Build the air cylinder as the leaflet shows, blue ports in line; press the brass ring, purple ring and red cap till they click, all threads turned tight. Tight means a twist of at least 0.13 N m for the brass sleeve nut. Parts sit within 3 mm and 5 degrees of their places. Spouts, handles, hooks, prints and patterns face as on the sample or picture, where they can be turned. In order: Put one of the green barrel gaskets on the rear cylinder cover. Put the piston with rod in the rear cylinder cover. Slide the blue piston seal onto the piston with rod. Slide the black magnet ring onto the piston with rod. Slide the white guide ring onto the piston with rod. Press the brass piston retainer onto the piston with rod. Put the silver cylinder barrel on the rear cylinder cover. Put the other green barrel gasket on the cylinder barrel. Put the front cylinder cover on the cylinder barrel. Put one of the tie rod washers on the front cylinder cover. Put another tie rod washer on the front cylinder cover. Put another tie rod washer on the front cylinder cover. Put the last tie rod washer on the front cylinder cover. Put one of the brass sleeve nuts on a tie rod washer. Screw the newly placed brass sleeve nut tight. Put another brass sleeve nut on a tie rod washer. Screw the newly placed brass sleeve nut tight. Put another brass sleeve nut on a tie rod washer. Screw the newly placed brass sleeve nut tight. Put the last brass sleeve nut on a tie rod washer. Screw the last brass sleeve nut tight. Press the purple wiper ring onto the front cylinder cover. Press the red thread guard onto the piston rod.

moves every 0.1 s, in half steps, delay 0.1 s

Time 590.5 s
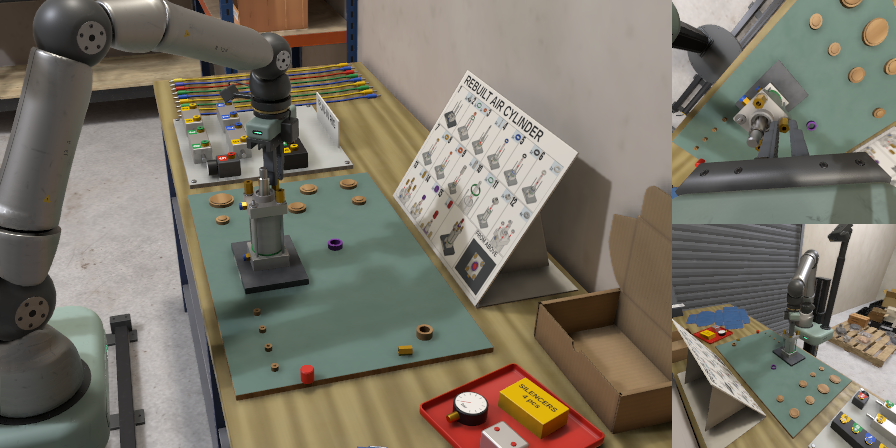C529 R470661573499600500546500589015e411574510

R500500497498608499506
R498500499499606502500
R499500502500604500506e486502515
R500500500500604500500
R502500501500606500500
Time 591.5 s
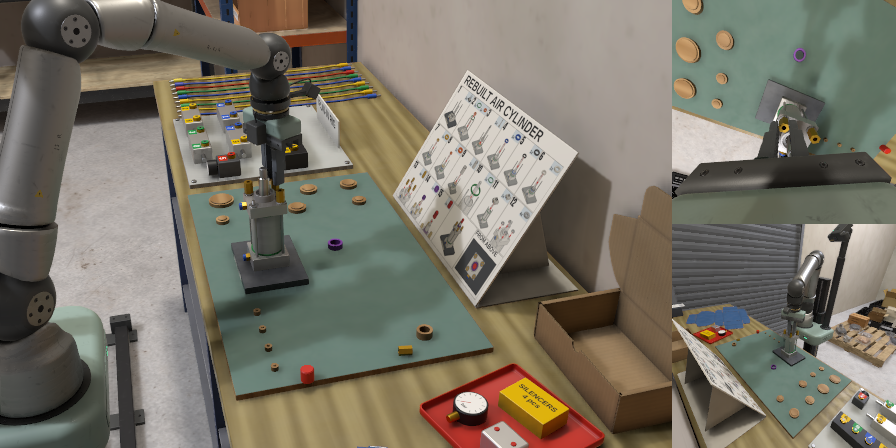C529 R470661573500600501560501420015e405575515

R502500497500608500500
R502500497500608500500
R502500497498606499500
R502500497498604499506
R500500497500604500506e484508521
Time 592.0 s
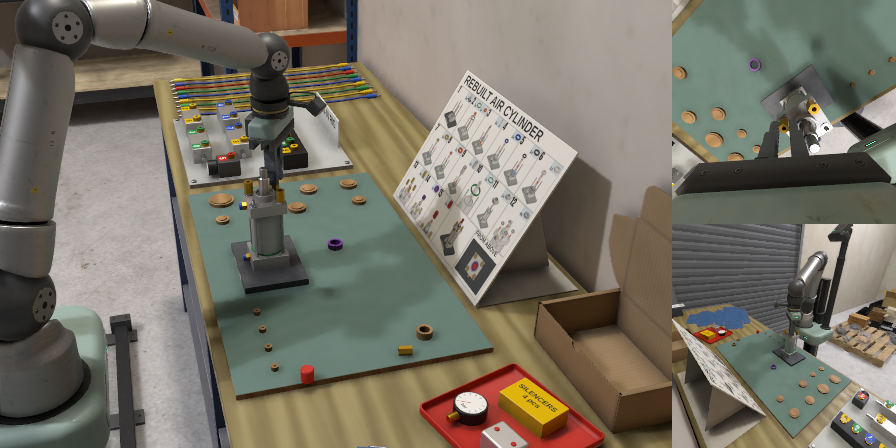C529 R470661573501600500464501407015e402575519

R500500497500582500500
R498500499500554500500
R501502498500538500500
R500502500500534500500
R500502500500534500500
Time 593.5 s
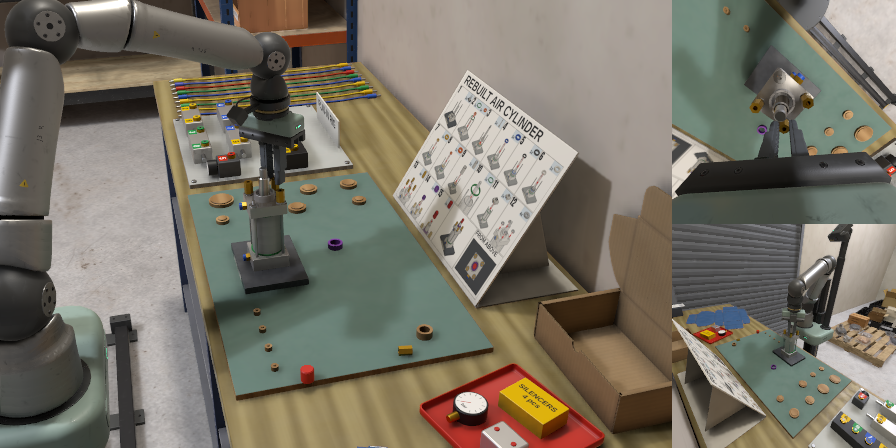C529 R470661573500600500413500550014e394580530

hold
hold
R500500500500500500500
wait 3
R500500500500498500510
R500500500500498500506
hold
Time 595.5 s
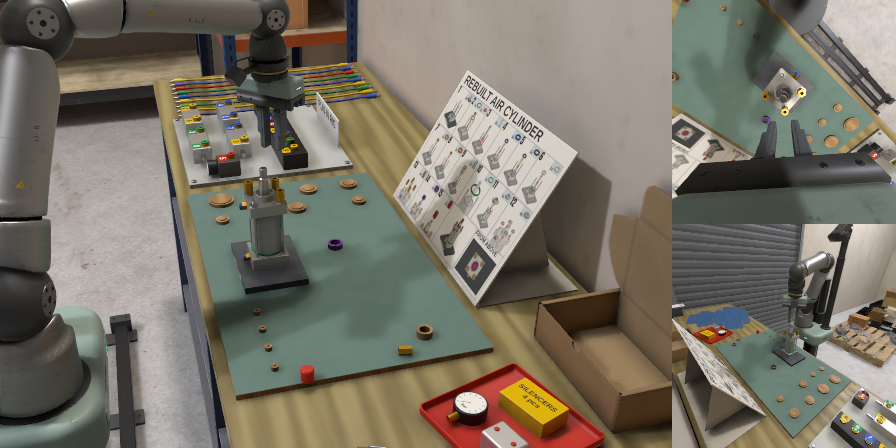C529 R470643572500600500413500549020e394577525

hold
hold
B500503500
B500510500
B500521500
B500533500
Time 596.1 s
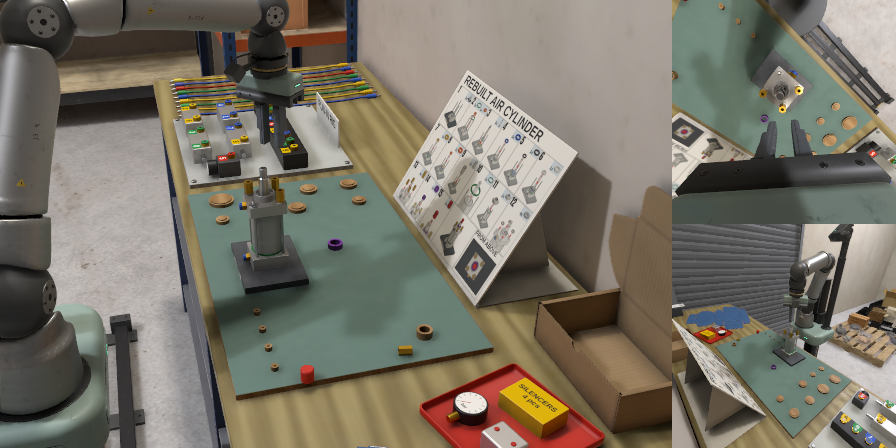C529 R469643575500600500413500549020e393577527

B500543500
B500550500
B500556500
B500561500
B500564500
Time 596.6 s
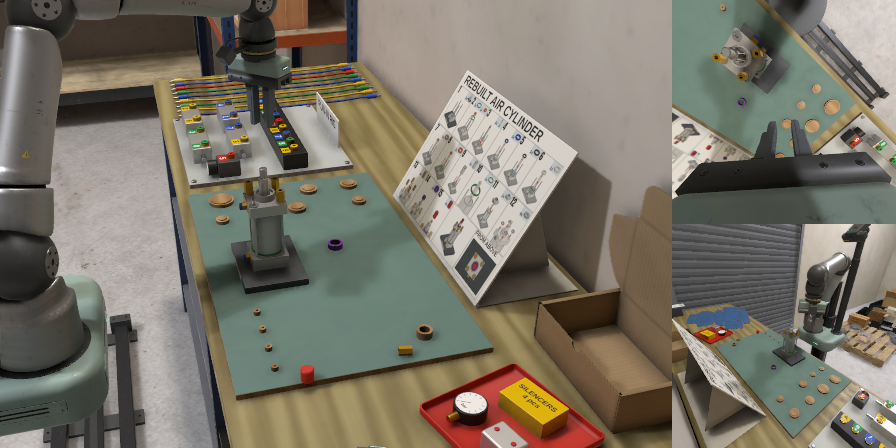C529 R462643601500600500413500549020e387577550

B500565500
B500563500
B500559500
R501500498 B500554500
B500548500
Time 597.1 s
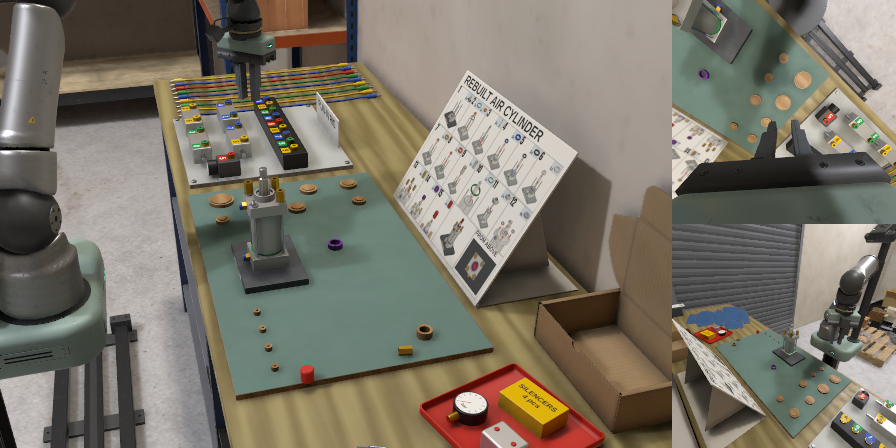C529 R453643634500600500413500549020e377577584

B500539500
B500529500
B500518500
B500508500
hold
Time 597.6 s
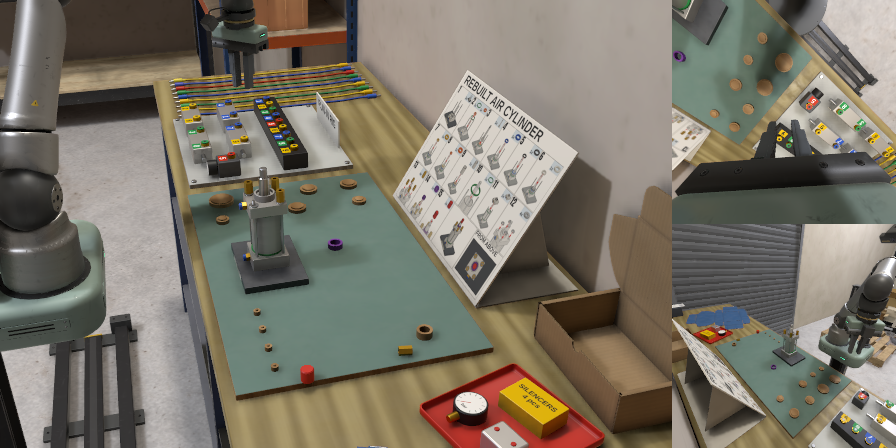C529 R448643651500600499413500549020e372577603

hold
hold
hold
R513500483497492500500
R526500462495484504500
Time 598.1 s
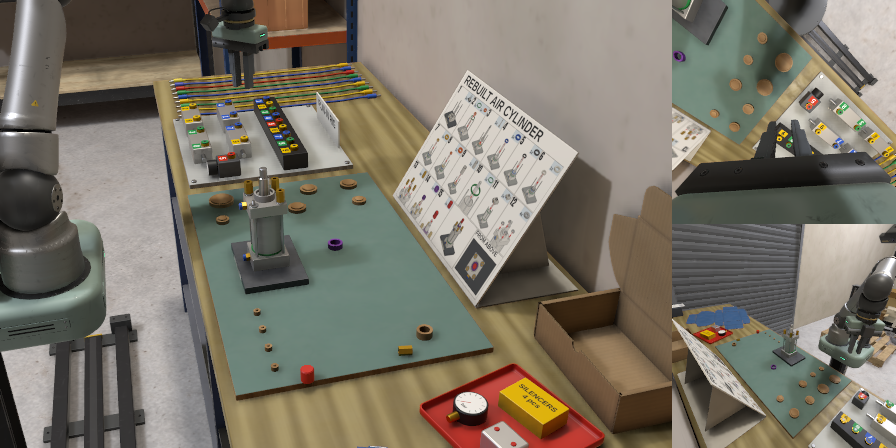C529 R449643650500600499412500548020e372577603

R539498442492476504500
R549498429489468504500
R553498425489466504500
R553498425488466503500
R554498423488466503500
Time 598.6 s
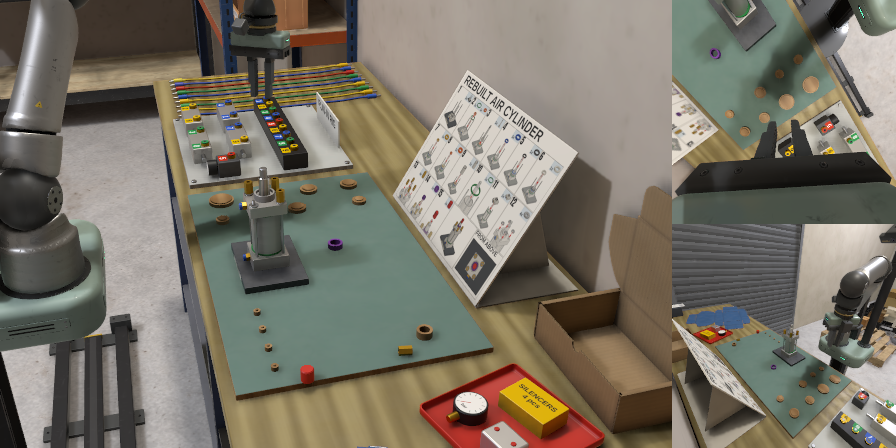C529 R461643633498599490403500523020e379577601

R554498426489466501500
R553498425487466500500
R551498423486466499500
R556500424487466497500
R556498424488466499500
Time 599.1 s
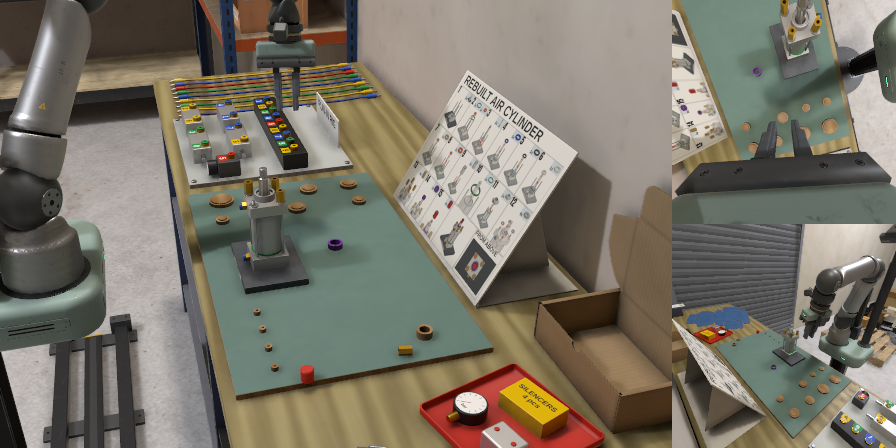C529 R476642611502597478400500490020e388578599

R552496422490466497500
R553498425488466496500
R553498425486466495500e516500489
R554500426489466494500e514500488
R554498423489466494500
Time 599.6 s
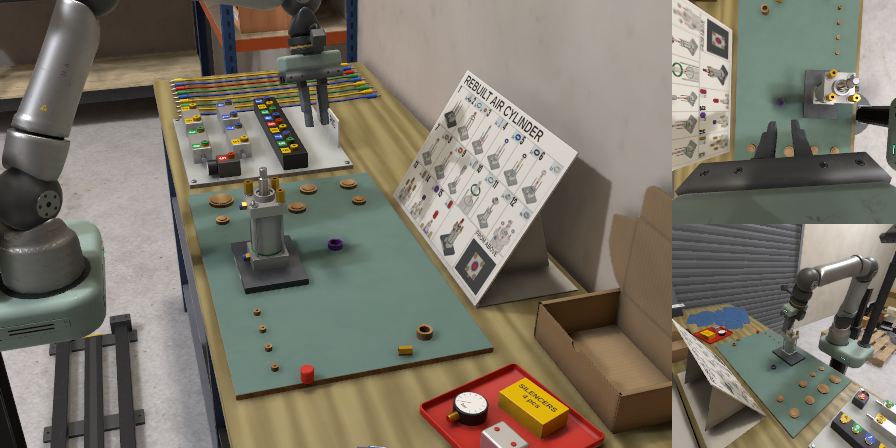C529 R491642590514594470409500459020e393578595

R554496423488466493509
R553498425489466491500
R553498425492466491500
R553498425492466491500
R553498425492466491500
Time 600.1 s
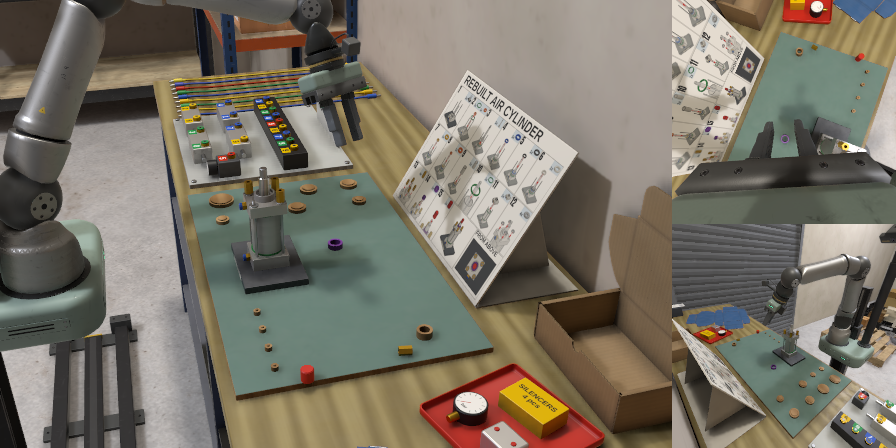C529 R506641569530590468427500431029e398577588

R551500423493466490500
R551506420493466490500
R545518421493466490500
R539530419494466488500
R529542419496468489500
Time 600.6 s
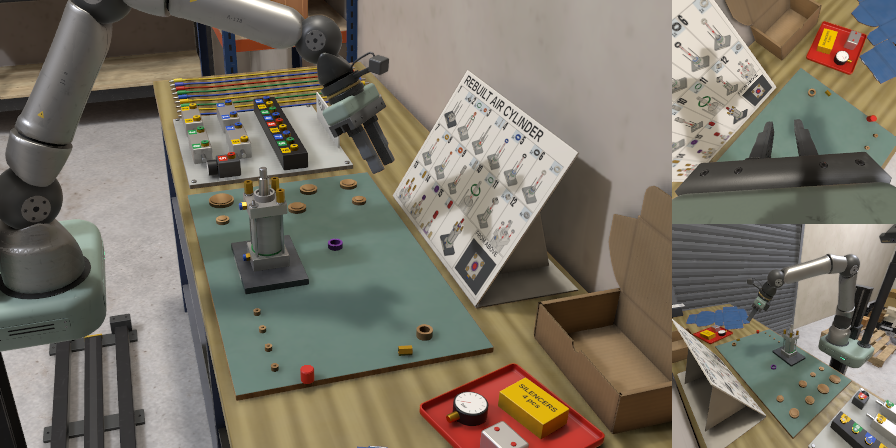C529 R519644547548584475453500412029e403576578

R521554420496470489500
R514566425497472490500
R508570428497474490500
R505572431499476492500
R504570432499476492500e522516411
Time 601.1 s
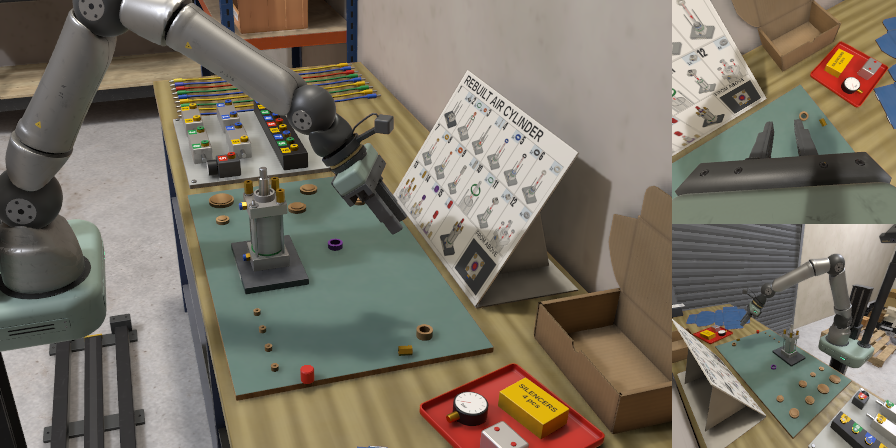C529 R524661525561578486479500402029e409577560

R505570431499474492500e522522406
R506570429499474492500e519530393
R506572429500476490500e512540379
R504568432500476490500e506548371
R503552444500480493500e497546389
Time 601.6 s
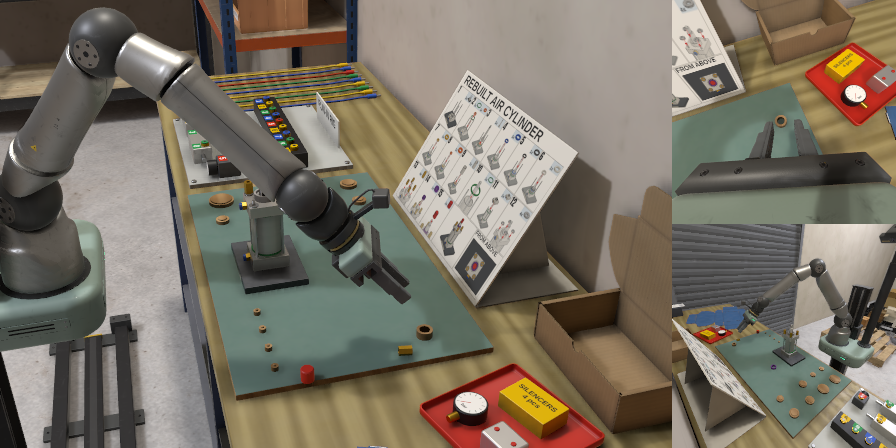C529 R525681506568573501501500400029e414585532

R502534461499486494500e494538420
R502518481
R500506493501498498500
hold
R500500500500500500500
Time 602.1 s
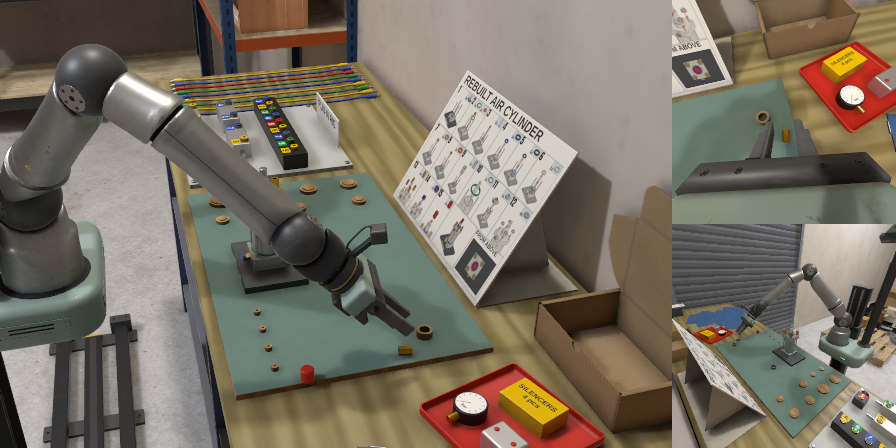C529 R526687499571570507510500400029e414593514

hold
hold
hold
R500520500500502500500
R500538500500504500500
R500546497
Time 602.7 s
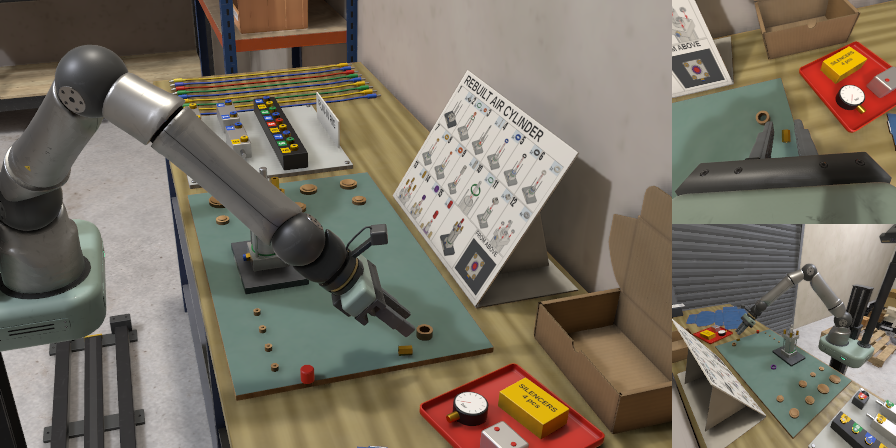C529 R526689499571571507509500400029e414593513

R500544500500502500500
R500536500
R500524500
R500512500
hold
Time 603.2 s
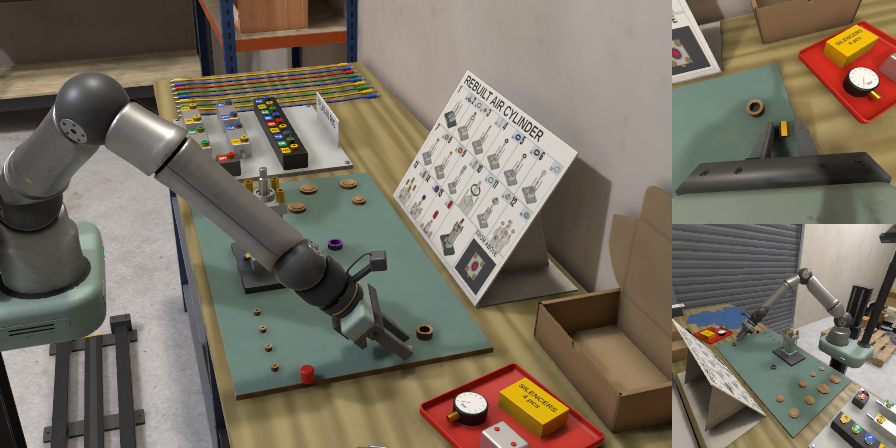C529 R526699499571571505507500400029e415600505

hold
R500500500500500500495
R500500500
R500500500500500500495
hold
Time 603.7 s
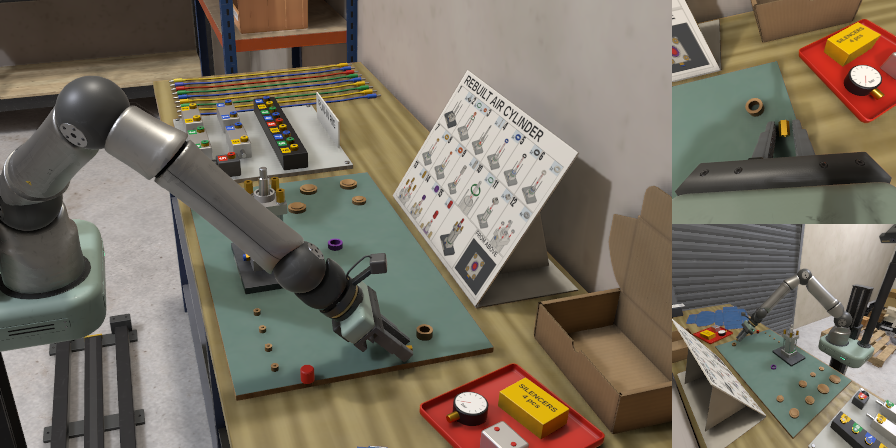C529 R526700499571571505507500400024e415601505

R500500500500500500495
hold
R500500500500500500495
hold
hold
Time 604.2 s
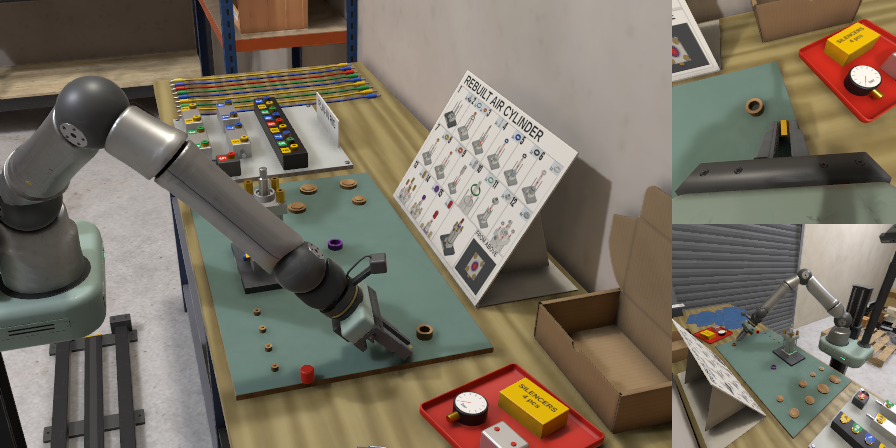C529 R526700499571571505507500400015e415601505

hold
R500490500
R499476502
R492462507499504504500
R486456515499510512500
R476462522499518517500
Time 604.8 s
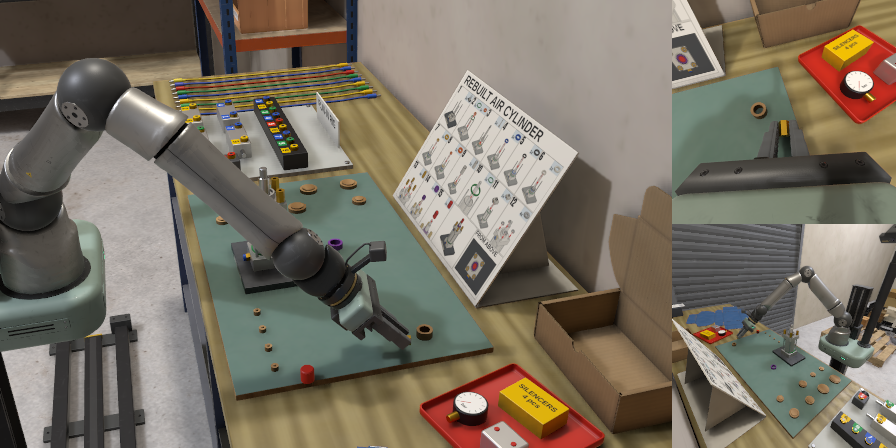C529 R525694500569572504505500400015e415596510

R468474526500524523500e519454630
R464480528501526526500e517468629
R464480530502526527500
R464480530503528525500
R465482529505528526500
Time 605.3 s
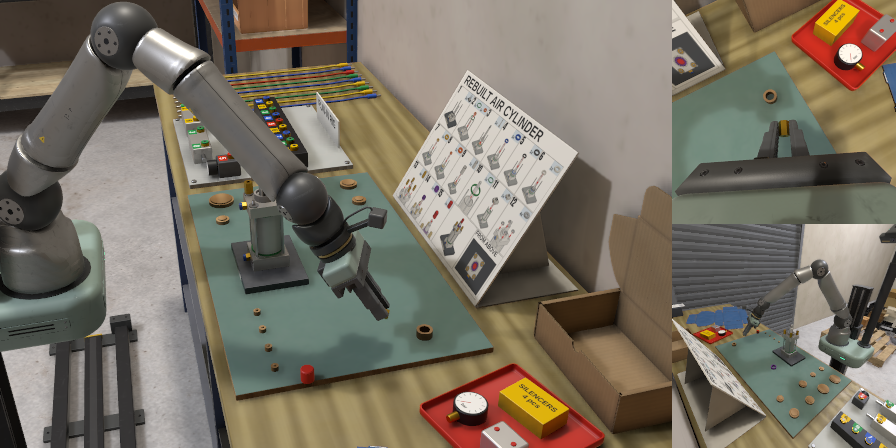C529 R516686508551585492483501401015e419585543

R464482528505526526500
R463482529506526525500
R463482529509528524500
R465484529509526524500
R464484530511526526500
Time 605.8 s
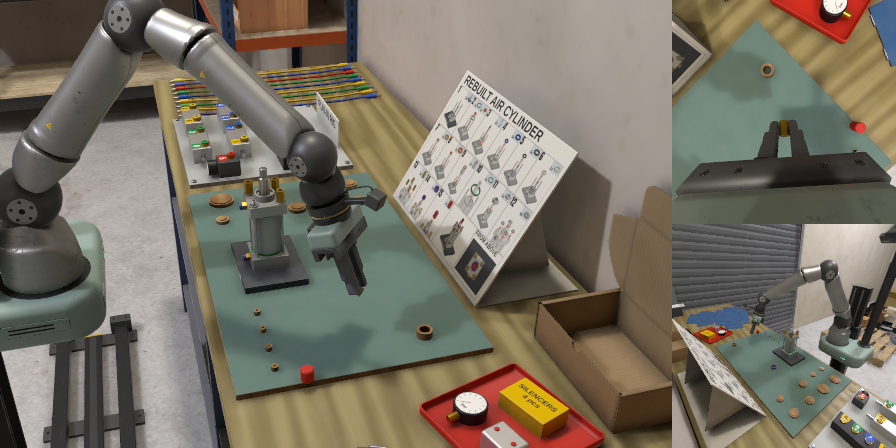C529 R506681516527595488458501409015e419584562

R464482530512526524500
R465482529514526521500
R465484529514526521500
R463484529517526521500
R464482530518526519500
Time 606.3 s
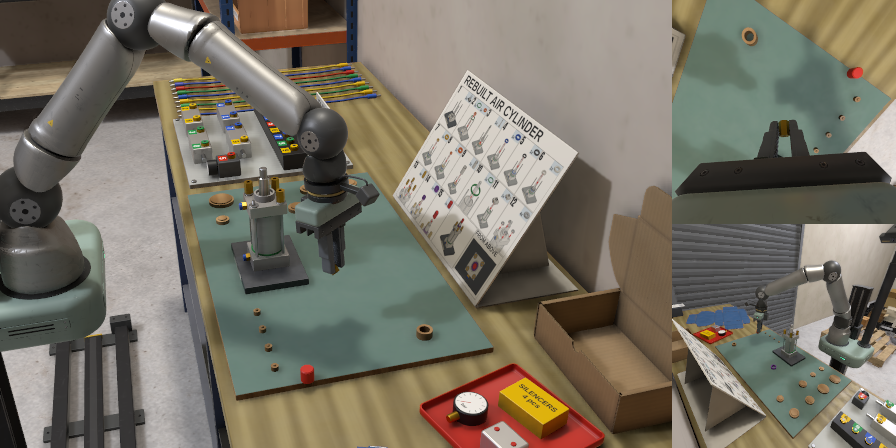C529 R496676524504600496436500423015e419585567

R465480529518526519500
R464482530518526519500
R464482530519526517500
R464482528521526516500
R465482529522526514500
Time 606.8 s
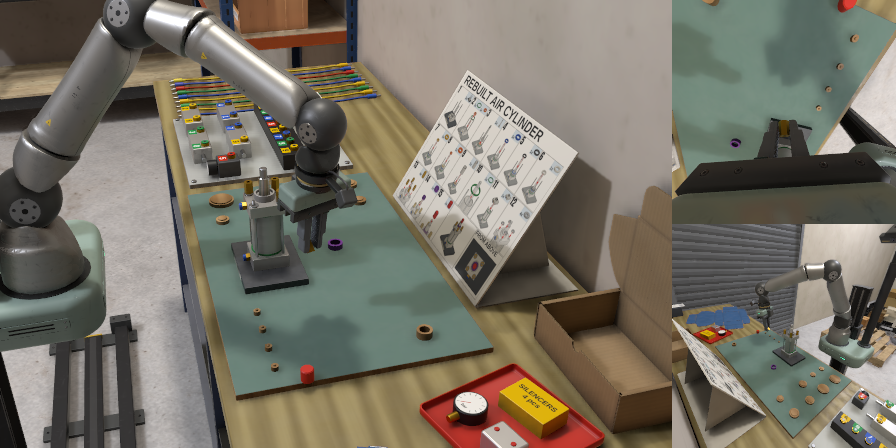C529 R486671533489598515419500441015e418584566

R464482530521526511500
R463482529521526511500
R465482529523524513500
R465482529524524511500
R464480530524526508500
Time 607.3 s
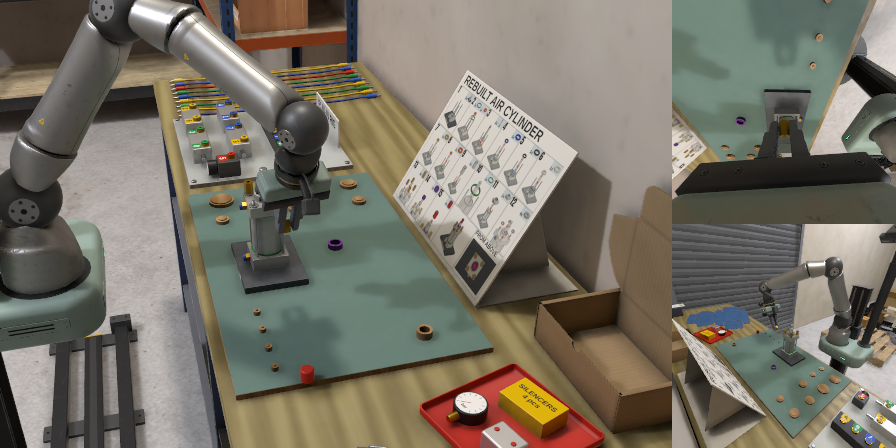C529 R476666541484591539407500463015e414580563

R463480529525528507500
R465482529525526507500
R465482529525524504500
R465482529525526504500
R468484526522524504500
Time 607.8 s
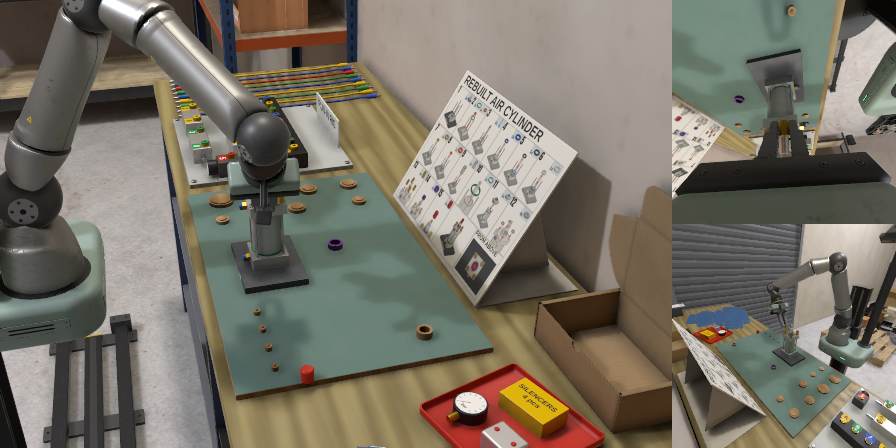C529 R466661549493578562401500488015e405575560

R474486521519518502500
R486492512510510500500
hold
hold
hold
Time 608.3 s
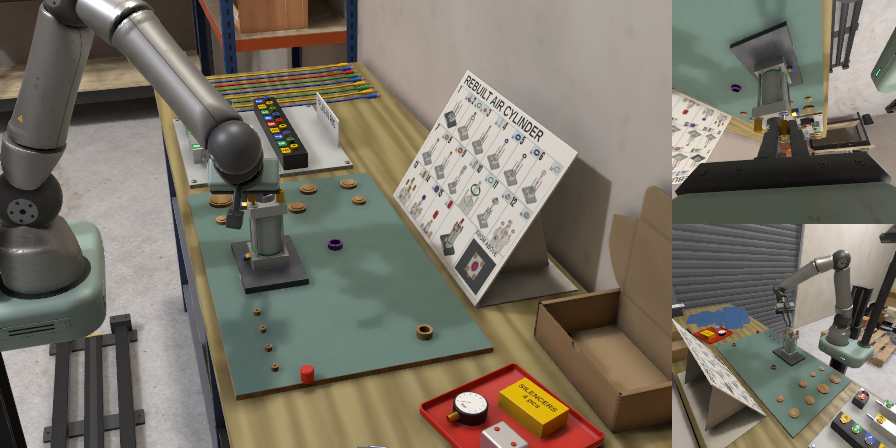C529 R461659553499571571400500499015e398572558

hold
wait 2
R498500509
R498502519
R499502522
R501504518
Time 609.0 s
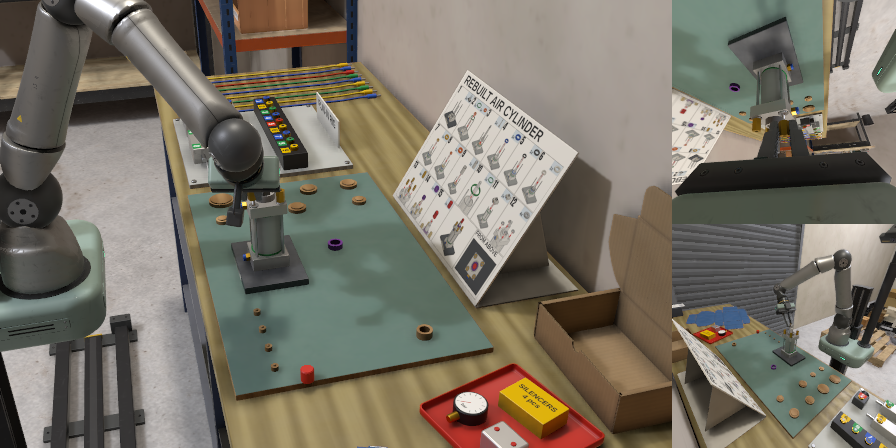C529 R461659555499571570400500499015e398572558

R500508513
R501510506
R500508500
hold
hold
